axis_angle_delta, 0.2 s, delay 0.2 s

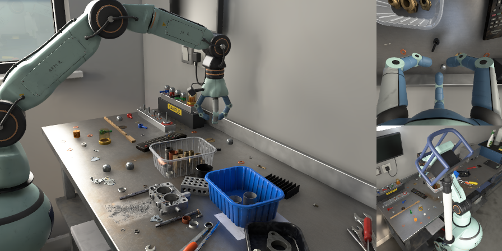R 591 -66 108, 1 1 -100, 51 86 1, 32, tips 0 -24 133, 21 12 133, -20 12 133. Base. Camera -69 -972 488, 49 80 -34, 85 -52 1

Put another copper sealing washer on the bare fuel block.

position: 1.6 -9.8 -2.2; rotation: -0.91 -0.41 -0.10 0.3; gripper: 3.2; thumb: 0.0 0.0 0.0; index: 0.0 0.0 0.0; middle: 0.0 0.1 0.0
base: 0.0 0.0 0.0
